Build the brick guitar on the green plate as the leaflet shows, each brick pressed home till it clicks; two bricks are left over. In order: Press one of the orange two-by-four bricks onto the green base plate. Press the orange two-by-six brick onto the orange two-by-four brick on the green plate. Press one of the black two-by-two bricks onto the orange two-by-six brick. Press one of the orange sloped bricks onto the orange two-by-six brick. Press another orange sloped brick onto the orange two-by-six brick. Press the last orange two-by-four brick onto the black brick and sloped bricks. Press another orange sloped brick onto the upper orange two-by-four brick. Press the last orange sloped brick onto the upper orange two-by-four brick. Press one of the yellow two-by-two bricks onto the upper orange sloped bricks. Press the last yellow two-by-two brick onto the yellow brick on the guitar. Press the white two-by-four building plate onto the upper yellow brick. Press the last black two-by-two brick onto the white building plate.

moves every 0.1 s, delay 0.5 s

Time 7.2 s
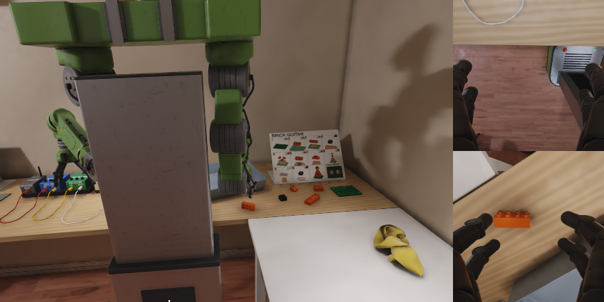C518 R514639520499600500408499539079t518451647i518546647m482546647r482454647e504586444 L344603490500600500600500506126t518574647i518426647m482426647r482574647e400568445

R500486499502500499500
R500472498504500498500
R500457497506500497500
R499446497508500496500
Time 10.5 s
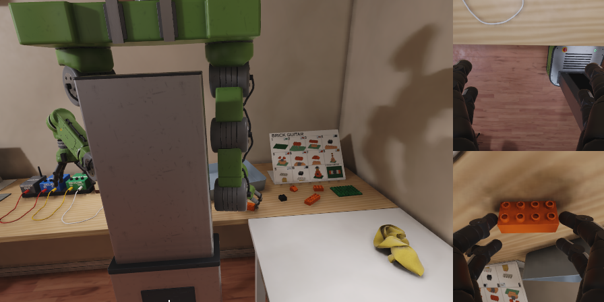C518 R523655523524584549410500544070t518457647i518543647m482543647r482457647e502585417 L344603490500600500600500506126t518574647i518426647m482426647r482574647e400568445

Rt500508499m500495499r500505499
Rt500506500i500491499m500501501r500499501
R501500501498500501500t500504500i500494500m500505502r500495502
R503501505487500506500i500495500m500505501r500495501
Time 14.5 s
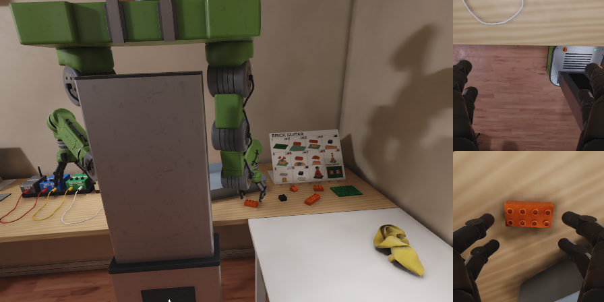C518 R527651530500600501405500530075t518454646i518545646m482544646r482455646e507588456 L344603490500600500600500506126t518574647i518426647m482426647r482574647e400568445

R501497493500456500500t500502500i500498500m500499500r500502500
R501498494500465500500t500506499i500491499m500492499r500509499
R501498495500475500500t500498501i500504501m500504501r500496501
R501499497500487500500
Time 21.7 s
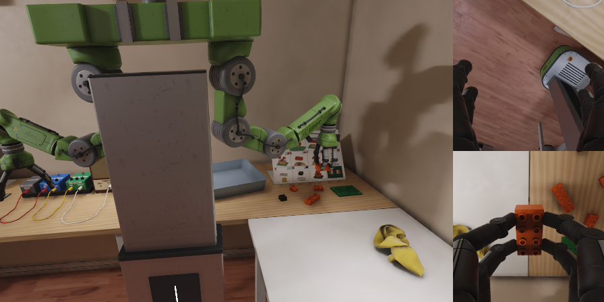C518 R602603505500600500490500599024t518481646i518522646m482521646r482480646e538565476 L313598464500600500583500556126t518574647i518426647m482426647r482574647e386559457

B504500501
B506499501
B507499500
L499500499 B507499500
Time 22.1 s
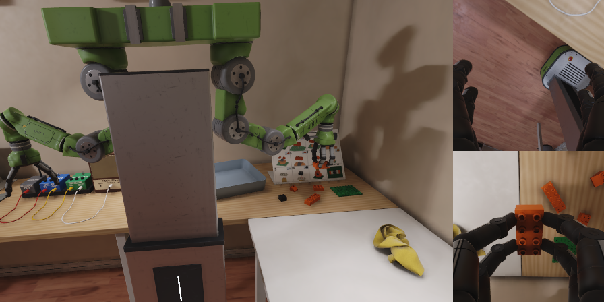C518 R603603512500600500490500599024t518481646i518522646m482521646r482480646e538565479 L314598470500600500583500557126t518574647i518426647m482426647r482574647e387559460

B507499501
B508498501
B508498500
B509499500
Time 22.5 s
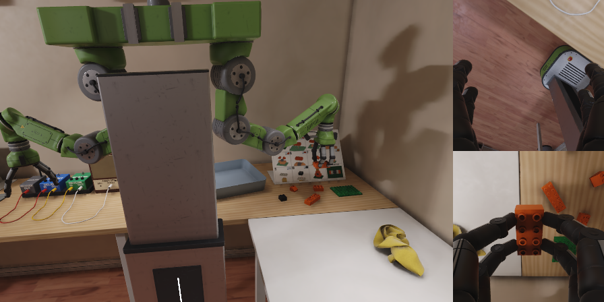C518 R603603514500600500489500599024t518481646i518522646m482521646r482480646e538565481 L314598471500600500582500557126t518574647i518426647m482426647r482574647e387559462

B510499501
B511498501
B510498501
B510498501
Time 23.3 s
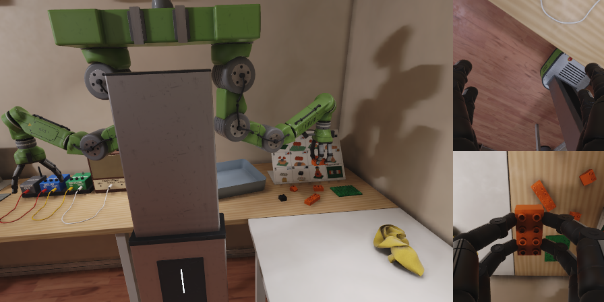C518 R603603522500600500489500599024t518481646i518522646m482521646r482480646e539565489 L315598478500600500582500557126t518574647i518426647m482426647r482574647e387559469

B511498500
B510498501
B510498501
B509499501
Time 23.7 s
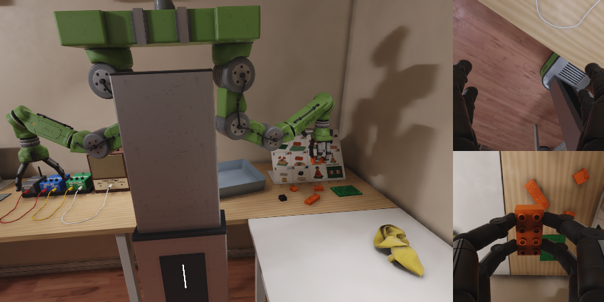C518 R604603526500600500489500599024t518481646i518522646m482521646r482480646e539565494 L315598482500600500582500557126t518574647i518426647m482426647r482574647e388559473

B509499501
B509498501
B508498500
B507499500
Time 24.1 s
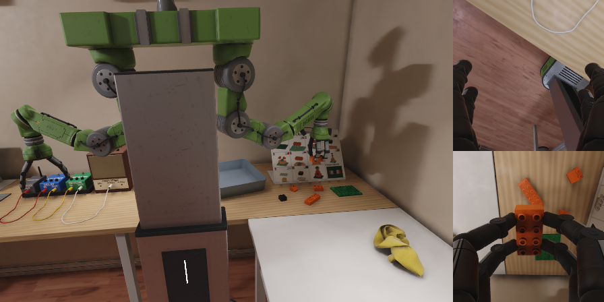C518 R604603531500600500489500599024t518481646i518522646m482521646r482480646e540565499 L316598486500600500582500557126t518574647i518426647m482426647r482574647e388559478

B507499500
B506499501
B505499501
B504499500
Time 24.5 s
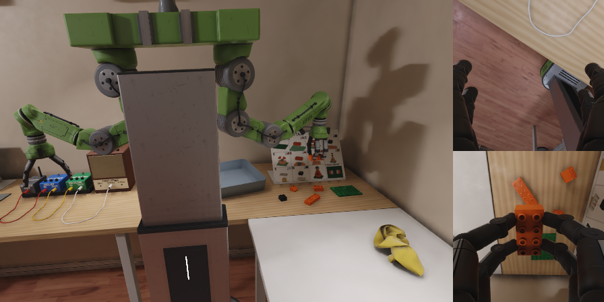C518 R604603536500600500488500599024t518481646i518522646m482521646r482480646e540565503 L316598490500600500582500557126t518574647i518426647m482426647r482574647e389559481

B503500500
B502500500
hold
hold
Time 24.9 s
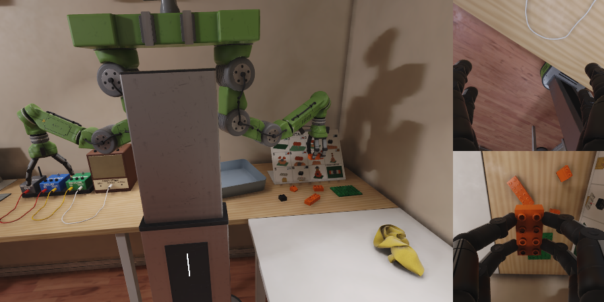C518 R605603539500600499488500599024t518481646i518522646m482521646r482480646e540565506 L316598493500600500582500558126t518574647i518426647m482426647r482574647e389559484

hold
hold
hold
hold
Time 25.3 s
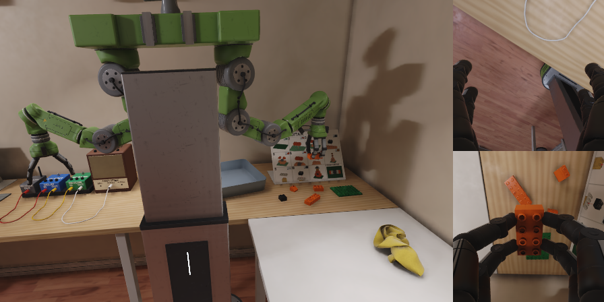C518 R605603540500600499488500599024t518481646i518522646m482521646r482480646e540565507 L316598495500600500582500558126t518574647i518426647m482426647r482574647e389559486

hold
hold
hold
hold
hold
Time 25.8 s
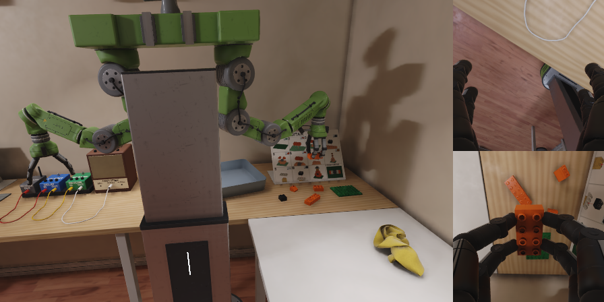C518 R605603540500600500488500599024t518481646i518522646m482521646r482480646e540565507 L316598495500600500582500558126t518574647i518426647m482426647r482574647e389559486

hold
hold
hold
Rt500532482i500453468r500543474
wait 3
B502500500
B512500500
B525501500
B537502500
B542502500
B540501500
B531501500
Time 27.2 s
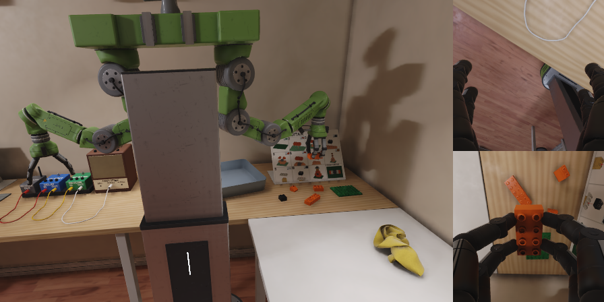C518 R605603540500600500488500599024t518481646i518521646m482521646r482480646e540565507 L316598495500600500582500558126t518574647i518426647m482426647r482574647e389559486

B517501500
hold
hold
hold
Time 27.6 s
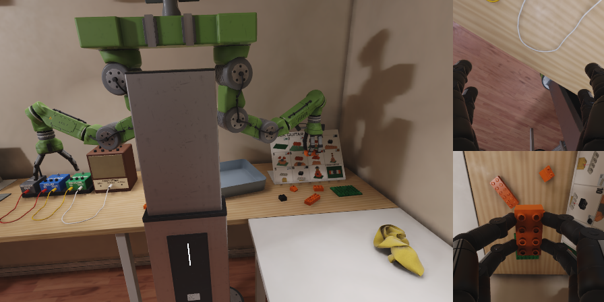C518 R603603550499600500488500599024t518481646i518521646m482521646r482480646e539565521 L315598505500600500582500558126t518574647i518426647m482426647r482574647e387559499

hold
hold
hold
hold
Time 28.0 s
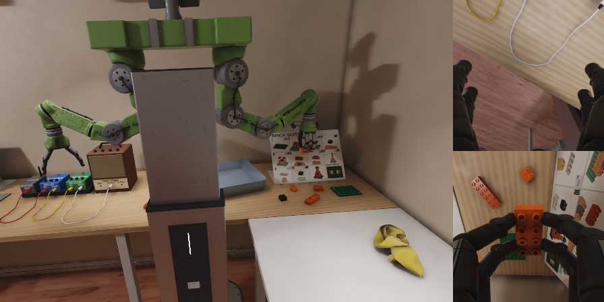C518 R602603564500600499488501599024t518481646i518521646m482521646r482480646e537565529 L313599519500600499582501558126t518574647i518426647m482426647r482574647e386559508

hold
hold
hold
R500501498 L500501498
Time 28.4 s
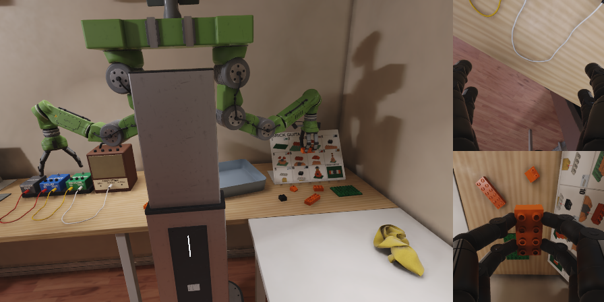C518 R602603561500600500488500599024t518481646i518521646m482521646r482480646e537565529 L314598515500600500582500558126t518574647i518426647m482426647r482574647e386559508

R500505501e500506500 L500506501e500506500
R500511502e500511500 L500512501e500512500
R499517501e500517500 L500517501e500517500
R499521499e499521500 L499521500e500520500
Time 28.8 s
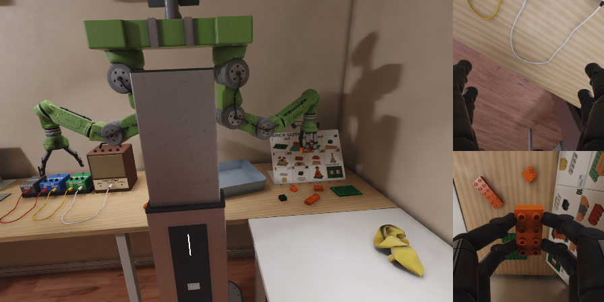C518 R602603563500600499488501599024t518481646i518521646m482521646r482480646e537565529 L314598517500600500582500558126t518574647i518426647m482426647r482574647e386559508

R500526498e499525500 L500526499e500524500
R500526498e500525500 L500526498e500525500
R500523499e500523500 L500523498e500524500
R500522500e500523500 L500523499e500523500
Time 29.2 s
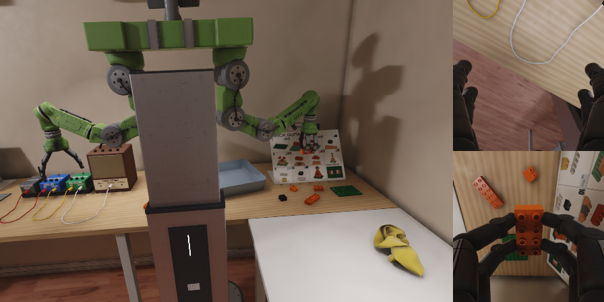C518 R602605562500600500488500599024t518481646i518521646m482521646r482480646e538567529 L314600516500600500582500558126t518574647i518426647m482426647r482574647e386561508

R500522500e500523500 L499523500e500522500
R500522499e500522500 L500522500e500522500
R500521499e500521500 L500521499e500521500
R499520499e500521500 L500520499e500521500
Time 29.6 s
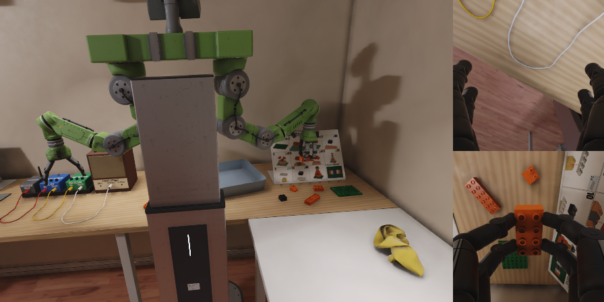C518 R602616562500600499488500599024t518481646i518521646m482521646r482480646e537577529 L314611517500600500582500558126t518574647i518426647m482426647r482574647e387571508

R500519499e500521500 L500520499e500521500
R500520499e500521500 L499520499e500521500
R500520500e500521500 L500521499e500521500
R499521500e500521500 L500521500e500521500
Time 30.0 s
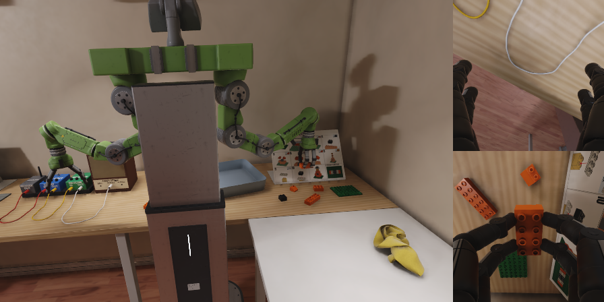C518 R602626562500600500488500599024t518481646i518521646m482521646r482480646e537587529 L314621517500600500582500558126t518574647i518426647m482426647r482574647e387581508

R500521499e500521500 L500521500e500521500
R500520499e500521500 L499520499e500520500
R500519499e500520500 L500520499e500520500
R500519500e500520500 L500520499e500520500
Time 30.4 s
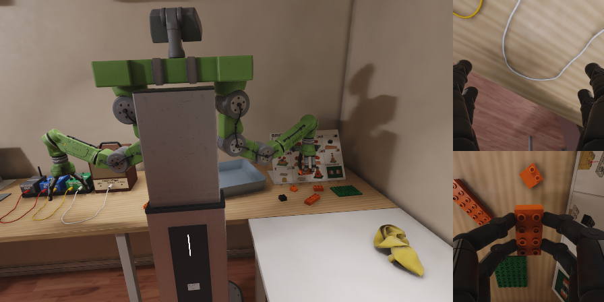C518 R602635562500600500488500599024t518481646i518521646m482521646r482480646e537596529 L314630517500600500582500558126t518574647i518426647m482426647r482574647e387590508

R500517500e500518500 L500518499e500519500
R500513499e501515501 L500513499e499516501
R500507499e501509501 L500506499e499509501
Le499502500
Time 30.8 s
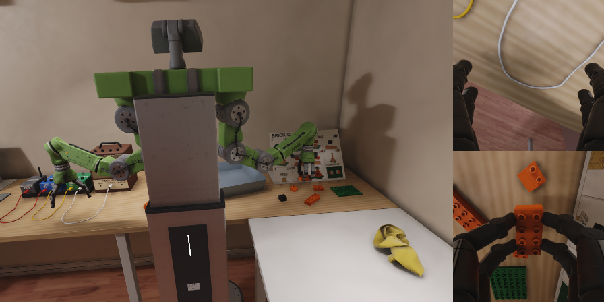C518 R602644562500600500488500599024t518481646i518521646m482521646r482480646e537605529 L314639517500600500582500558126t518574647i518426647m482426647r482574647e387599508

hold
L500501500
hold
hold
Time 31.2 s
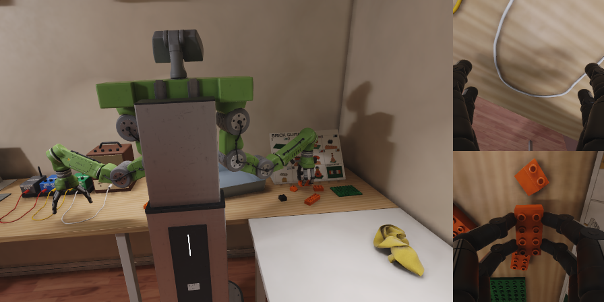C518 R602650563500600500488500599024t518481646i518521646m482521646r482480646e537613529 L314646517500600500582500558126t518574647i518426647m482426647r482574647e386606508

R508493498
R520486496
R538486494
R553491492500499500500 L500500499
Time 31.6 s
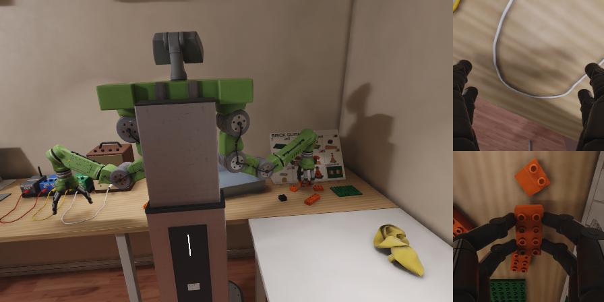C518 R602652562500600500488500599024t518481646i518521646m482521646r482480646e538614529 L314647517500600500582500558126t518574647i518426647m482426647r482574647e386607508

R561493490
R563492490501499499500
R561492490
R556493491501499498500
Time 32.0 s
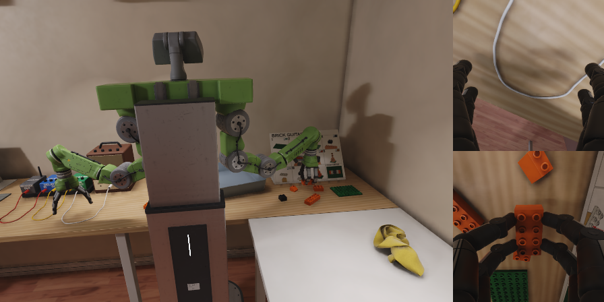C518 R606649562500600500488500599024t518481646i518521646m482521646r482480646e541611530 L314647517500600500582500558126t518574647i518426647m482426647r482574647e386607508

R538502494
R519511496
R506510499
R501503500
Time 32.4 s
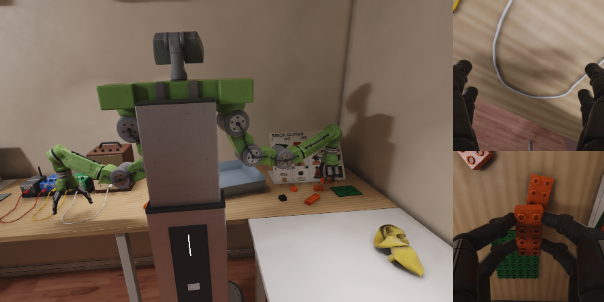C518 R633645557498600500487500599024t518481646i518521646m482520646r482480646e561602533 L314647517500600500582500558126t518574647i518426647m482426647r482574647e386607508

hold
R499500499
R501500499
R506506498
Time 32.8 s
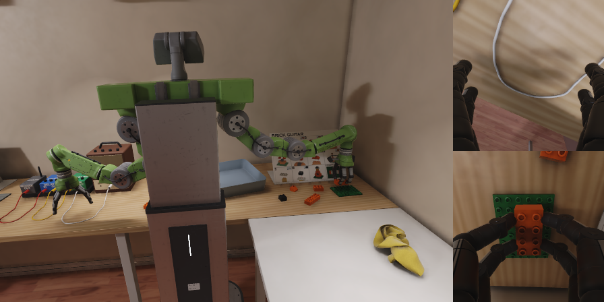C518 R647647555498600500486500599024t518481646i518521646m482520646r482480646e575592533 L314647517500600500582500558126t518574647i518426647m482426647r482574647e386607508

R511511497
R513513497
R513512497500501499500
R508507497
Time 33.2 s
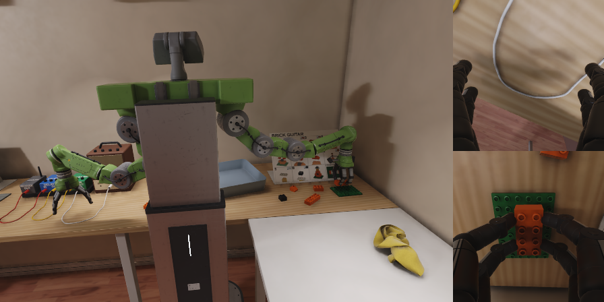C518 R648648555500600500486500599024t518481646i518521646m482520646r482480646e574593533 L314647517500600500582500558126t518574647i518426647m482426647r482574647e386607508

hold
hold
R499499500
hold
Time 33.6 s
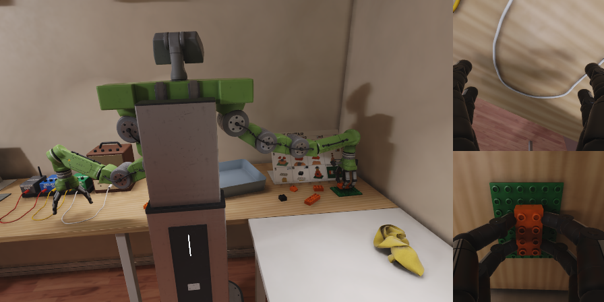C518 R652653554499600500486500599024t518481646i518521646m482520646r482480646e578589533 L314647517500600500582500558126t518574647i518426647m482426647r482574647e386607508

hold
R499500500
R499500500500499500500
R499501500
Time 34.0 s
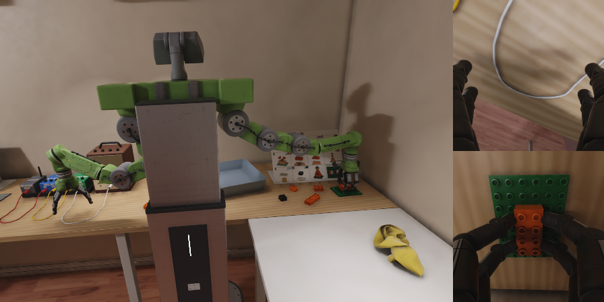C518 R654654554500600500487500599024t518481646i518521646m482520646r482480646e580587533 L314647517500600500582500558126t518574647i518426647m482426647r482574647e386607508

R499502499
R499502499
R499501499
R500500499
R500500499
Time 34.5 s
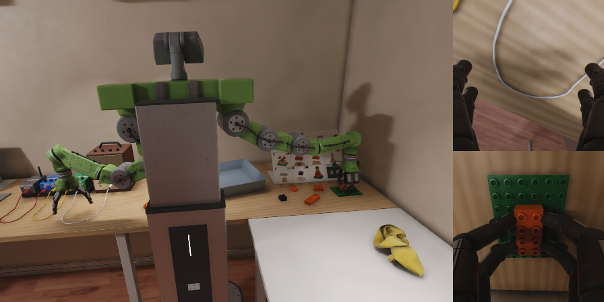C518 R654654554500600500486500599024t518481646i518521646m482520646r482480646e580587533 L314647517500600500582500558126t518574647i518426647m482426647r482574647e386607508

R499502499
R499504500
R499506500
R499510499500500501500
